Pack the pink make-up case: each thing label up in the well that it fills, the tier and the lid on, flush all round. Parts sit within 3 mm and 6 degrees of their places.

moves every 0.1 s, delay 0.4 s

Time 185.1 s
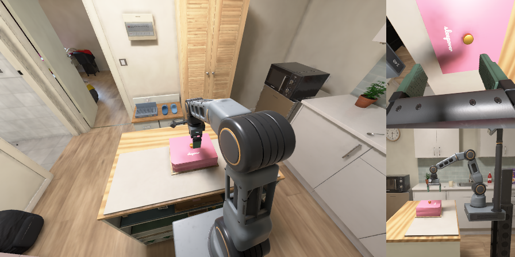C542 R499623365500600500482500598094e523543289

hold
hold
hold
hold
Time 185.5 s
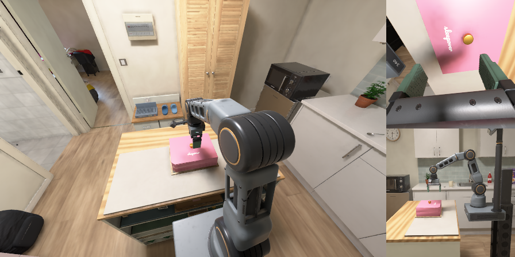C542 R499623365500600500482500598094e523543289

hold
hold
hold
hold
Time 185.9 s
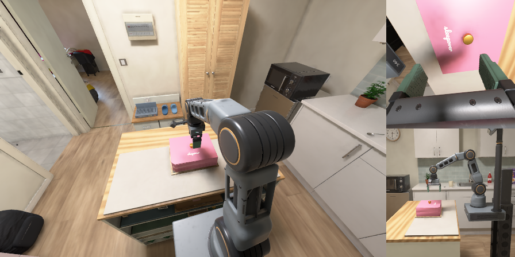C542 R499623365500600500482500598094e523543289

done
